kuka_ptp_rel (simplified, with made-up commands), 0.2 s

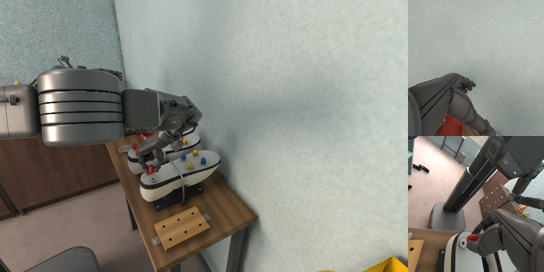R joints 110 50 -132 91 140 -78 -118, 435 -256 165, 0 0 -100, -75 66 0, 5, tips 13 27 104, 14 51 105, 5 37 52, -9 35 47, -18 35 43. L joints -4 38 5 135 38 -38 96, 497 202 301, 51 -85 -9, -86 -52 2, 81, tips 13 10 103, 18 -89 104, 3 -89 105, -11 -90 102, -24 -88 86. Torso joints 748. Base. Camera 238 -736 592, 53 66 -53, 79 -61 3

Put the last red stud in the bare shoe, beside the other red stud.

R: PTP_REL {A1 -1.95, A2 -0.47, A3 0.08, A4 -0.70, A5 -0.48, A6 1.27, A7 -0.76}
R: GRIP(0.0)
R: SET_thumb({thumb_x -0.2, thumb_y 3.0, thumb_z -1.6})
R: SET_index({index_x 0.1, index_y -2.9, index_z -0.6})
